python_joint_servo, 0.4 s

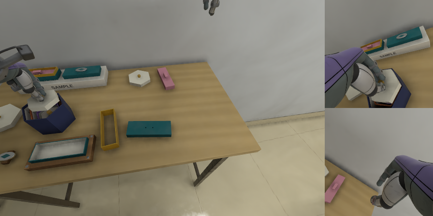R joints 134 46 -81 86 -105 82 -140, 618 -222 1153, 1 0 -100, 100 0 1, 15, tips 15 26 124, 15 67 125, 6 44 74, -10 40 66. L joints 117 69 -87 121 55 -84 78, 510 298 987, 0 -1 -100, -90 -43 0, 4, tips 15 -37 124, 23 -55 125, 6 -56 125, -10 -43 56. Torso joints 409. Base. Camera 169 -12 1283, 62 -10 -78, -16 -99 0
right.servo_j([2.333, 0.806, -1.411, 1.507, -1.826, 1.439, -2.448])
right.gripper.move(0.015)
right.move_thumb(0.015, 0.026, 0.124)
right.move_index(0.015, 0.067, 0.125)
right.move_middle(0.006, 0.044, 0.074)
right.move_ring(-0.010, 0.040, 0.066)
left.servo_j([2.048, 1.210, -1.517, 2.108, 0.963, -1.466, 1.370])
left.gripper.move(0.004)
left.move_thumb(0.015, -0.037, 0.124)
left.move_index(0.023, -0.055, 0.125)
left.move_middle(0.006, -0.056, 0.125)
left.move_ring(-0.010, -0.043, 0.056)
torso.move(0.409)
base.move(0.000, 0.000, 0.000)

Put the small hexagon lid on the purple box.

right.move_middle(0.006, 0.043, 0.074)
left.servo_j([2.028, 1.239, -1.515, 2.073, 0.944, -1.449, 1.356])
left.gripper.move(0.000)
left.move_thumb(0.015, -0.050, 0.120)
left.move_index(0.022, -0.048, 0.123)
left.move_middle(0.006, -0.049, 0.122)
